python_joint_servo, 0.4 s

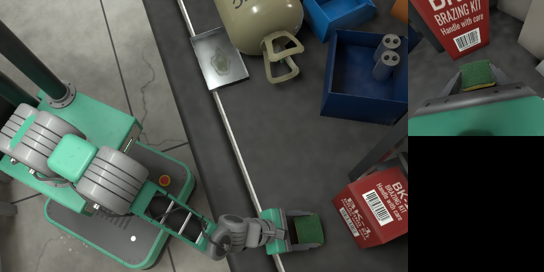R joints 2 52 19 81 -29 -17 -32, 720 138 24, 67 44 -60, 55 -83 0, 74. Torso joints 399. Camera 630 -42 1120, -26 26 -93, 88 45 -12
arm.servo_j([0.029, 0.903, 0.332, 1.418, -0.505, -0.305, -0.564])
arm.gripper.move(0.074)
torso.move(0.399)

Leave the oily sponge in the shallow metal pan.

arm.servo_j([0.057, 0.851, 0.367, 1.491, -0.531, -0.335, -0.615])
arm.gripper.move(0.072)
